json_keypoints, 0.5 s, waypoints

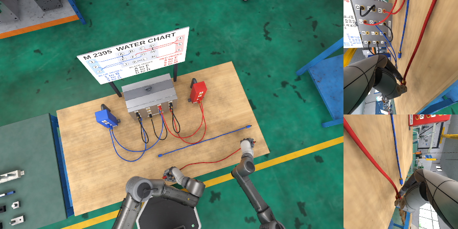R 433 -701 40, 3 -77 -64, 100 4 0, 1, tips 17 38 134, 17 64 136, 7 48 73, -11 44 63. L 400 -112 40, -4 76 -64, -100 -6 0, 1, tips 16 -37 134, 17 -63 136, 7 -47 73, -11 -43 65. Base. Camera 459 -161 1350, 23 -8 -97, -30 -95 1
{"right": {"points": [428.7, -609.1, 116.9, 422.0, -701.5, 39.9, 443.1, -700.7, 39.9], "thumb": [16.5, 38.3, 134.3], "index": [17.5, 63.6, 136.1], "middle": [6.7, 47.5, 72.6], "ring": [-10.9, 44.3, 63.5]}, "left": {"points": [405.7, -204.0, 117.3, 389.9, -112.9, 40.1, 411.1, -111.7, 40.0], "thumb": [16.4, -37.3, 133.9], "index": [17.4, -62.8, 136.0], "middle": [7.2, -46.9, 73.4], "ring": [-10.7, -43.4, 65.2]}, "base": [0.0, 0.0, 0.000]}

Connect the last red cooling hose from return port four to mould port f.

{"right": {"points": [429.8, -608.9, 117.7, 423.5, -701.2, 40.7, 443.5, -700.4, 40.7], "thumb": [19.5, 60.2, 126.2], "index": [21.4, 40.5, 126.0], "middle": [6.7, 48.0, 67.6], "ring": [-10.9, 46.4, 60.0]}, "left": {"points": [406.5, -205.1, 118.0, 391.2, -113.8, 40.9, 411.2, -112.7, 40.9], "thumb": [18.5, -56.8, 126.8], "index": [21.1, -40.9, 126.9], "middle": [7.2, -47.4, 68.4], "ring": [-10.7, -44.9, 61.2]}, "base": [0.1, 0.0, 0.000]}
